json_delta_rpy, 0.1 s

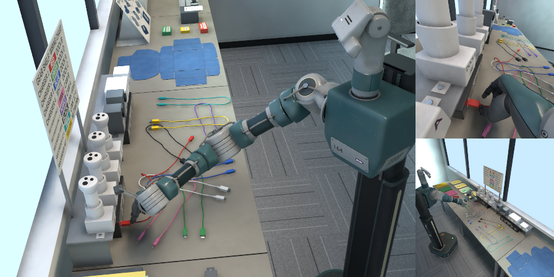R 601 -417 54, 36 -29 -89, -63 -78 0, 7, tips 11 33 123, 15 65 126, 7 45 63, -10 43 56, -22 42 51. Base. Camera 1038 721 1168, -45 -69 -57, -82 58 -5

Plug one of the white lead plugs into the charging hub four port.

{"arm": {"position": {"x": -14.3, "y": 1.8, "z": 6.0}, "rotation": {"roll": 0.1, "pitch": -0.1, "yaw": 5.2}, "grip": 0.17, "thumb": {"thumb_x": 1.0, "thumb_y": -0.1, "thumb_z": 0.5}, "middle": {"middle_x": 0.0, "middle_y": 0.0, "middle_z": 2.2}, "ring": {"ring_x": 0.0, "ring_y": -0.1, "ring_z": 1.2}, "little": {"little_x": 0.0, "little_y": -0.1, "little_z": 1.6}}}
